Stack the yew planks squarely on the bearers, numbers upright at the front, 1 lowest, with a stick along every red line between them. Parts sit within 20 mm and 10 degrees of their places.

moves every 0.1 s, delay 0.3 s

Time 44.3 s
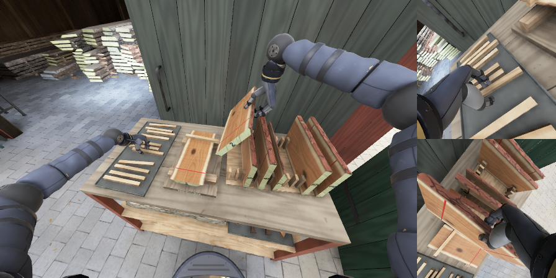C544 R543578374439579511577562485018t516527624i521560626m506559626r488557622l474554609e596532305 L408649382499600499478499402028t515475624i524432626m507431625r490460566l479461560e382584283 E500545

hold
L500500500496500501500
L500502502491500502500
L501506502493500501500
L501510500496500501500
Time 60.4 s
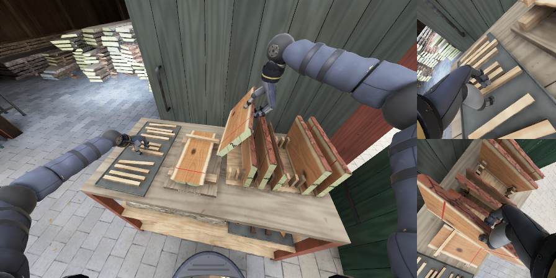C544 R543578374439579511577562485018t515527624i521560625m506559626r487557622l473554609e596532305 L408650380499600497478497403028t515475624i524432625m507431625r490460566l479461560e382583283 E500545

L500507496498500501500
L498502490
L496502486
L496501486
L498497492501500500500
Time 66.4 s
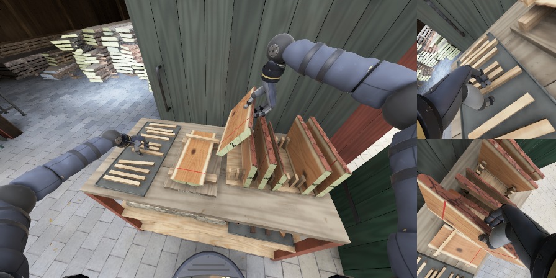C544 R543578374439579511577562485018t515527624i522560625m501558626r487556622l472553608e596532305 L408649379500600499478499402028t515475624i524432625m507431625r490460566l479461560e381582281 E500545

L501502505492500502500
L502506506493500502500
L501509503495500501500
Rt501551472m503483492r501493497l501498500 L499506497
L497502490
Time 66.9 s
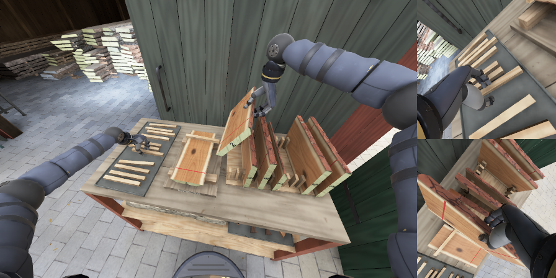C544 R543578374439579511577562485018t515527624i522560625m501558626r487556622l472553608e596532305 L408651381497600491478491403028t515475624i524432625m507431625r490460566l479461560e385583286 E500545

L496502486
Ri498469484m505482491 L496501486
L498497492501500500500
L500493499504500499500
L501492504507500498500
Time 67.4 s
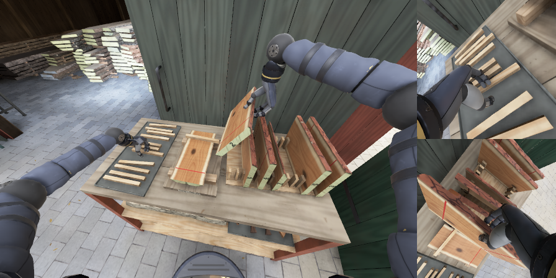C544 R543578374439579511577562485017t515526624i521560625m500558626r487556622l472553609e596532305 L407652378497599490478489403028t515475624i524431625m507431625r490460566l479461560e383583285 E500545

L501493504507500499500
L501495502505500499500
L500498500
hold
hold
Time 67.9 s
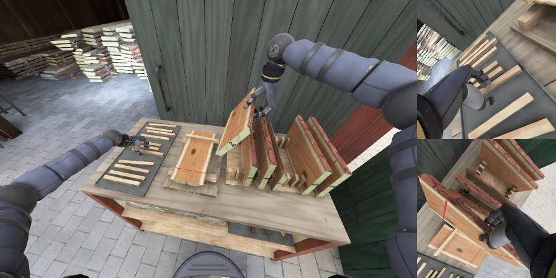C544 R543578374439579511577562485017t515527624i520560625m500558626r487556622l473552609e596532305 L408649379499600499478499402028t515475624i524432625m507431625r490460566l479461560e381583281 E500545

L501501502496500501500
Rt500551471i499468483m505481490l500499500 L501502505492500502500
L502505506493500502500
L501509503496500501500
Ri499469483m500484492l500499500 L500507496498500500500
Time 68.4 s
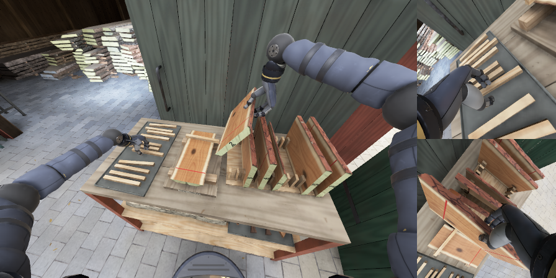C544 R543578374439579511577562485017t515527624i520560625m501558626r487556622l472553609e596532305 L408650381498600493478493403028t515475624i524432625m507431625r490460566l479461560e383583285 E500545

Rm499485493 L497502490
L496502486e491496492
Rt501551472m502483492l501499499 L496501486
L498497492501500500500
L499493498504500500500
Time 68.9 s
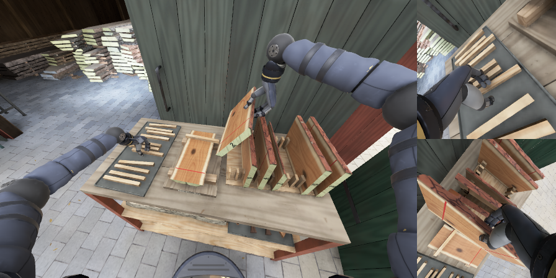C544 R543578374439579511577562485018t514527624i520560625m504559626r487557622l472554610e596532305 L407652379498599490478489403028t515475624i524431625m507431625r490460566l479461560e384583285 E500545

Rm498486494r501493497l501497499 L501491504507500499500
L501493505507500498500
Rt502551472i499470484l502496499 L501496502505500499500
Rm498484493
hold
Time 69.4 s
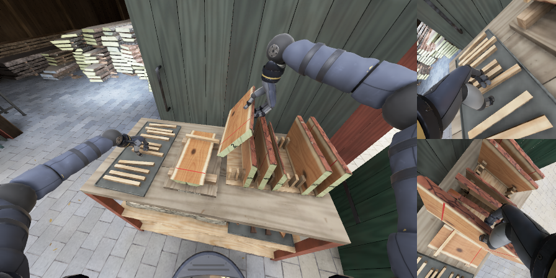C544 R543578374439579511577562485018t513527624i520560625m507559627r487557622l472554609e596532305 L407650379499600498478497402028t515475624i524432625m507431625r490460566l479461560e381582282 E500545

hold
Rm501483492l502498499 L501500502496501501500
L501502505492501501500
L502506506493500501500
Rt503551472l502497499 L501509503495500501500
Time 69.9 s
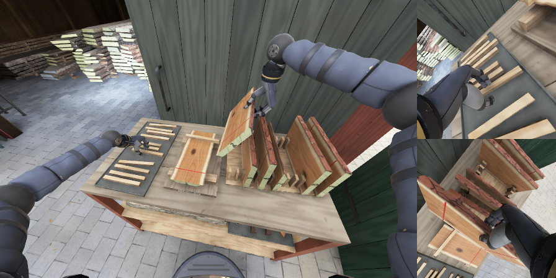C544 R543578374439579511577562485018t514527624i520560625m504559627r487557622l472553609e596532305 L408650380499600497478497403028t515475624i524432625m507431625r490460566l479461560e381582283 E500545

L499507496
L497502490
L497502485
L496501486
L498497492501500500500
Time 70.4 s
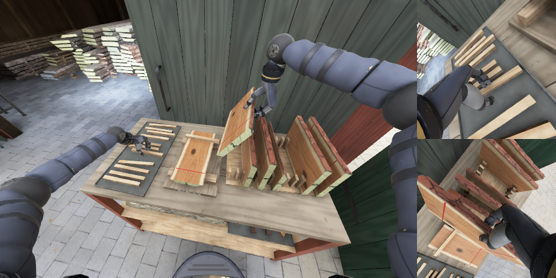C544 R543578374439579511577562485018t514527624i520560625m506559627r487557622l473554609e595532305 L408652380498599489478489403028t515475624i524431625m507431625r490460566l479461560e384583286 E500545

L499493499504500500500
L501491504507500499500
L501493504507500498500
L501496502505500498500
L500498500
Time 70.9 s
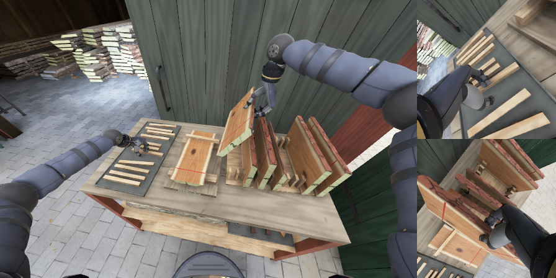C544 R543578374439579511577562485018t514527624i520560625m506559627r487557622l473554609e596532305 L407650378498600495478495403028t515475624i524432625m507431625r490460566l479461560e381582282 E500545

hold
hold
Rt504551472m499483491r501494498l503496498 L501500503496500501500
L501502506492500502500
L502506506493500502500
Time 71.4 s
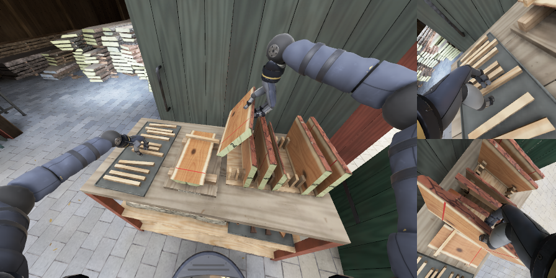C544 R543578374439579511577562485018t514527624i520560625m506559627r487557622l473554609e596532305 L407649379500600499478499403028t515475624i524432625m507431625r490460566l479461560e380582281 E500545

L501509502496500501500
Rl501498499 L499506496498500501500
L497502490
L496502486
L496501486
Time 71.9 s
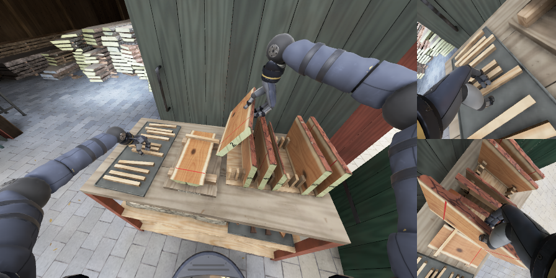C544 R543578374439579511577562485018t514527624i520560625m503558626r487556622l473553608e596532305 L408652381497599489478489403028t515475624i524432625m507431625r490460566l479461560e385583286 E500545

L498497492501500499500
L499493499504500499500
L501491504507500499500
L501493504507500498500
L501496502505500499500
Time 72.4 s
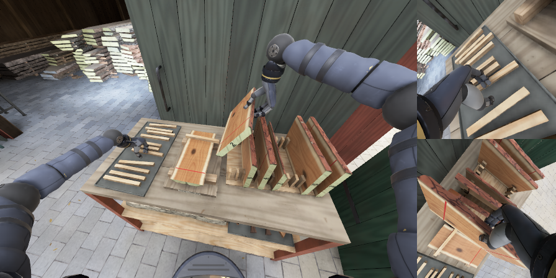C544 R543578374439579511577562485018t514527624i520560625m503558626r487556622l473553608e596532305 L407651377498600492478492403028t515475624i524432625m507431625r490460566l479461560e381582282 E500545

hold
hold
Rl500498500
L500499500499500500500
L500500502496500501500
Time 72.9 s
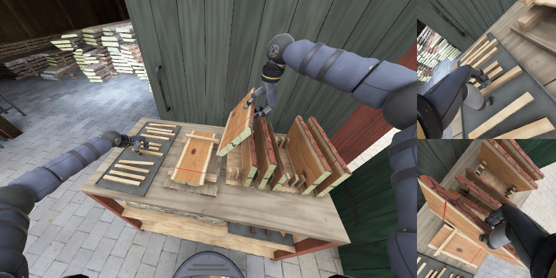C544 R543578374439579511577562485018t514527624i520560625m503558626r487556622l473553608e596532305 L407649379499600499478499403028t515475624i524432625m507431625r490460566l479461560e380583281 E500545

L501502505493500501500
L502506505493500501500
L502509503495500501500
L499506496e501498503
L497502490
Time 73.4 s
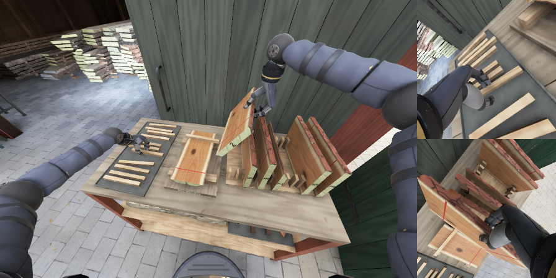C544 R543578374439579511577562485018t514527624i520560625m503558626r487556622l472553609e596532305 L408651381498600491478491403028t515475624i524432625m507431625r490460566l479461560e384583286 E500545

L496502486
L496501486
L497497492501500500500
L499493499504500500500
L501491504507500499500
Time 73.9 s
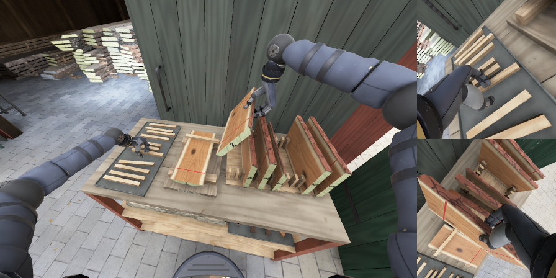C544 R543578374439579511577562485018t514527624i520560625m503558626r487556622l472553609e596532305 L407652377498599490478489403028t515475624i524431625m507431625r490460566l479461560e382582284 E500545

L501493504508500498500
L501496502
hold
hold
hold
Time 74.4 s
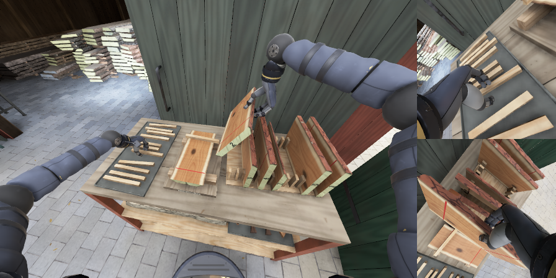C544 R543578374439579511577562485018t514527624i520560625m503558626r487556622l472553609e596532305 L407649379499600499478499403028t515475624i524432625m507431625r490460566l479461560e380582281 E500545

L502504506
L503509512
L502514509
L501516503
L500510499
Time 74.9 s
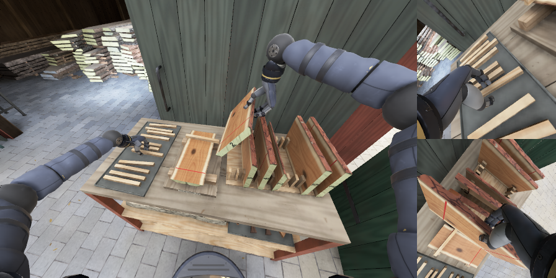C544 R543578374439579511577562485018t514527624i520560625m503558626r487556622l472553609e596532305 L408651382500600499478499403028t515475624i524432625m507431625r490460566l479461560e383583284 E500545

hold
L499504498m500497502
hold
Lt500497500i500503500m500501501
Lt500496500i500504500m500502501
